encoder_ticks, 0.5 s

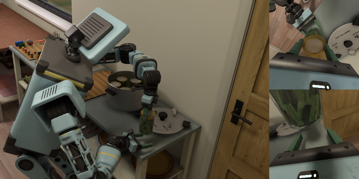R joints 50 37 -76 118 -42 -53 -96, 472 -61 44, 90 38 -20, 38 -92 -2, 84. L joints 122 3 -91 84 99 -90 -127, 466 -58 216, 0 0 -100, 47 88 0, 72. Torso joints 435. Base. Camera 171 -1315 1082, 15 86 -49, 99 -13 7
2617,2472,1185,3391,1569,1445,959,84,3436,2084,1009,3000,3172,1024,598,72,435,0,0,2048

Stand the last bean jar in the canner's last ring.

2573,2470,1179,3464,1542,1346,928,86,3523,2224,1030,3093,3252,980,1031,64,437,0,0,2048
